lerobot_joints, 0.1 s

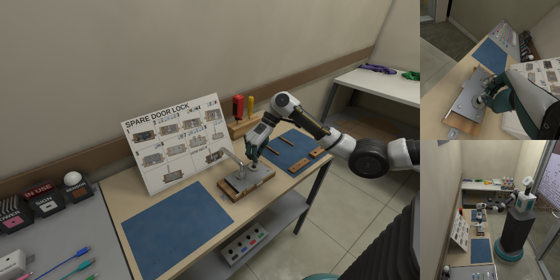R joints 49 -6 69 33 -99 -61, 604 -66 908, 2 4 -100, 26 96 5, 3, tips 15 37 124, 24 56 125, 6 54 126, -10 42 56, -22 42 51. Torso joints 338. Base. Camera 354 494 1452, 52 -60 -61, -77 -64 -3
{"j1.pos": 49.4, "j2.pos": -6.2, "j3.pos": 68.6, "j4.pos": 33.2, "j5.pos": -98.9, "j6.pos": -60.7, "grip.pos": 3, "thumb_x.pos": 15.4, "thumb_y.pos": 37.0, "thumb_z.pos": 124.1, "index_x.pos": 23.9, "index_y.pos": 56.2, "index_z.pos": 125.2, "middle_x.pos": 6.1, "middle_y.pos": 54.4, "middle_z.pos": 125.6, "ring_x.pos": -9.9, "ring_y.pos": 42.5, "ring_z.pos": 55.9, "little_x.pos": -21.9, "little_y.pos": 41.8, "little_z.pos": 51.0, "t1.pos": 337.8, "forward.pos": 0.0, "left.pos": 0.0, "turn_left.pos": 0.0}

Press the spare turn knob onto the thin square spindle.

{"j1.pos": 49.6, "j2.pos": -6.1, "j3.pos": 68.2, "j4.pos": 33.4, "j5.pos": -99.0, "j6.pos": -61.2, "grip.pos": 0, "thumb_x.pos": 17.0, "thumb_y.pos": 51.3, "thumb_z.pos": 119.1, "index_x.pos": 22.7, "index_y.pos": 51.1, "index_z.pos": 123.4, "middle_x.pos": 5.6, "middle_y.pos": 46.9, "middle_z.pos": 122.2, "ring_x.pos": -10.4, "ring_y.pos": 42.0, "ring_z.pos": 56.5, "little_x.pos": -21.5, "little_y.pos": 41.8, "little_z.pos": 50.9, "t1.pos": 337.8, "forward.pos": 0.0, "left.pos": 0.0, "turn_left.pos": 0.0}
